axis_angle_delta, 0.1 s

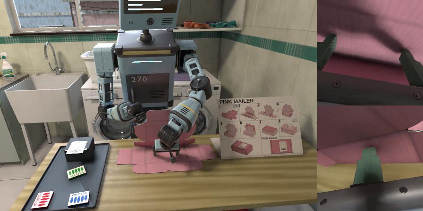R 386 26 832, 58 51 -63, 18 -84 -51, 0. L 459 73 798, -53 1 -85, -1 -100 0, 100. Base. Camera 1301 -10 1440, -91 6 -40, 7 100 -2

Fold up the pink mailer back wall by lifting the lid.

right position: -2.7 -1.5 0.7; rotation: 0.92 -0.26 0.30 8.2
left position: -0.4 0.2 0.9; rotation: 0.57 -0.82 0.00 0.5; gripper: 8.6
base: 0.0 0.0 0.0
